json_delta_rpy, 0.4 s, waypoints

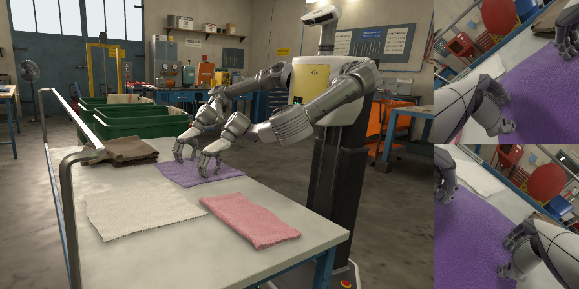R 593 -215 820, 2 1 -100, 98 17 2, 40, tips 14 23 134, 25 79 136, 6 79 135, -11 80 132. L 557 -20 822, 4 0 -100, -98 -17 -4, 41, tips 14 -22 134, 25 -79 135, 6 -80 136, -11 -79 132. Base. Camera 977 976 1236, -40 -88 -26, -92 40 4

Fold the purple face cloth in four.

{"right": {"position": {"x": -0.2, "y": -0.1, "z": -4.6}, "thumb": {"thumb_x": -0.3, "thumb_y": 0.1, "thumb_z": 0.0}, "index": {"index_x": 0.0, "index_y": 0.1, "index_z": 0.0}, "ring": {"ring_x": 0.1, "ring_y": -0.6, "ring_z": -0.1}}, "left": {"position": {"x": -0.3, "y": -0.6, "z": -4.9}, "thumb": {"thumb_x": -0.2, "thumb_y": -0.6, "thumb_z": 0.0}, "index": {"index_x": 0.0, "index_y": -0.1, "index_z": 0.0}, "middle": {"middle_x": 0.0, "middle_y": -0.1, "middle_z": 0.0}}, "base": {"forward": 0.0, "left": -0.1, "turn_left": 0.0}}
